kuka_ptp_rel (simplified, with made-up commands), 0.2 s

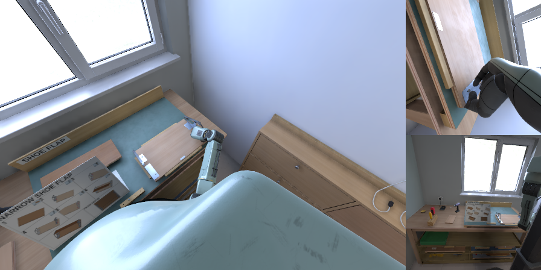R joints 64 15 80 36 -62 -97, 438 -500 78, 15 -49 -86, 97 25 2, 6, tips 22 38 129, 24 75 130, 8 52 89, -13 48 79. Torso joints 824. Base. Head -52 55. Camera 74 -57 933, 35 -45 -82, -79 -62 0

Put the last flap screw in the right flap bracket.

PTP_REL {A1 -0.07, A2 -0.17, A3 0.61, A4 -0.16, A5 -0.30, A6 0.36}
GRIP(6.6)
